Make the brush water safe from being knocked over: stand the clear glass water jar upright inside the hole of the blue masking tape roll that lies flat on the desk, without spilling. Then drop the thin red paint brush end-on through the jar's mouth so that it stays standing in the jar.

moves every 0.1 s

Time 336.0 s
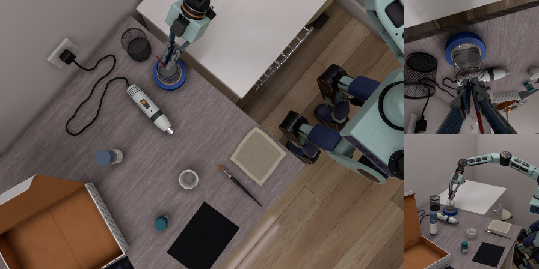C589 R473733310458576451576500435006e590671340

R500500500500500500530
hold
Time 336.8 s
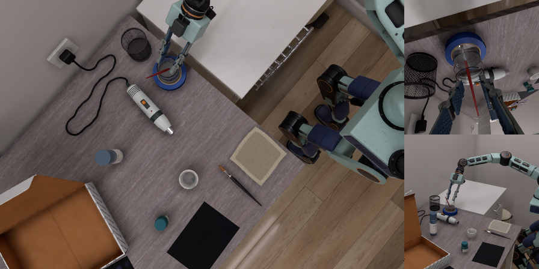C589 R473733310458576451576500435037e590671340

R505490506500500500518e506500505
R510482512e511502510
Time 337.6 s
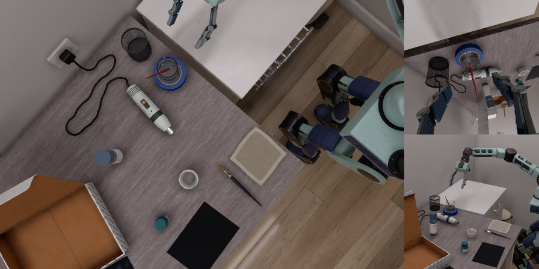C589 R488715328458576450576500435089e604667348

R509494512e506501504
R504497505e503503503
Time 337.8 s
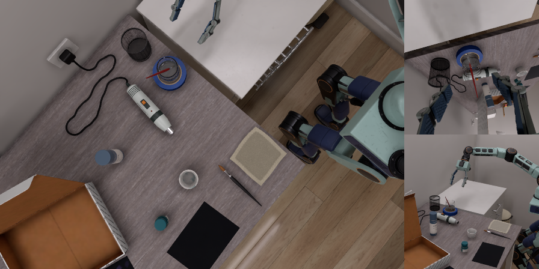C589 R490714330458576450576500435089e605667349

Re501502501
hold
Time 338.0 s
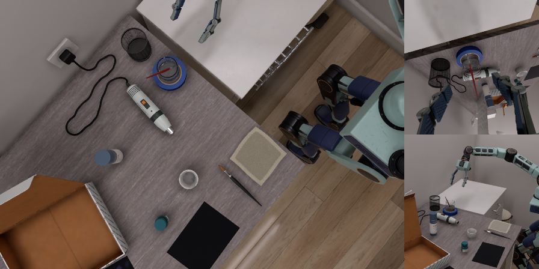C589 R490714330458576450576499435089e606668350

hold
hold
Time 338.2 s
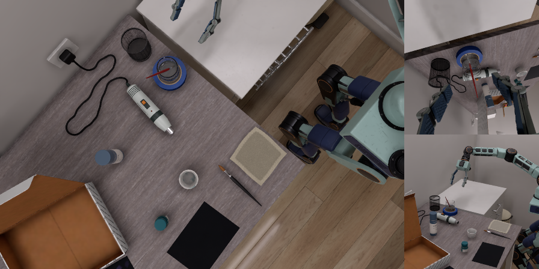C589 R490714330458576450576499435089e606667350

R500500500
hold
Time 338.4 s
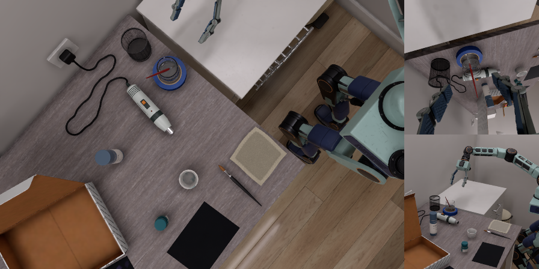C589 R490714330458576450576499435089e606667350

hold
hold
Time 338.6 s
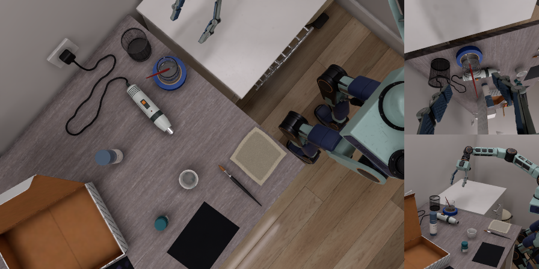C589 R490714330458576450576499435089e606667350

hold
hold
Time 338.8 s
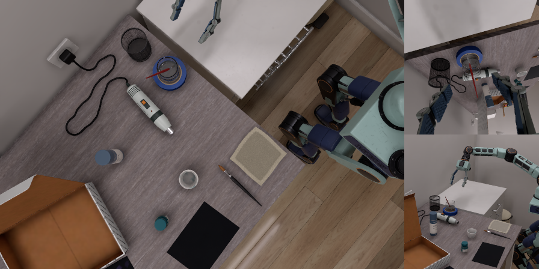C589 R490714330458576450576499435089e606667350

hold
hold
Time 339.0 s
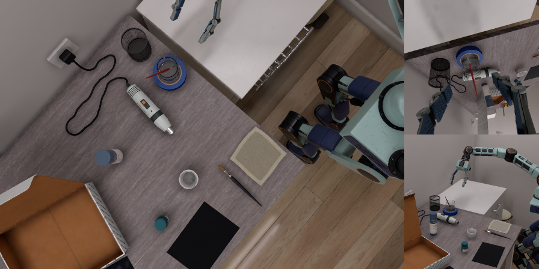C589 R490714330458576450576499435089e606667350

hold
hold
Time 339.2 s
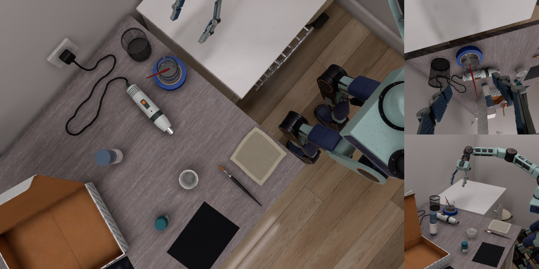C589 R490714330458576450576499435089e606667350

hold
hold
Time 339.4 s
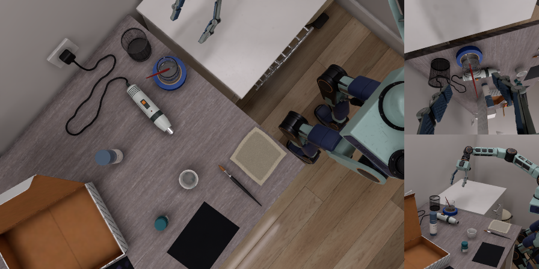C589 R490714330458576450576499435089e606667350

done
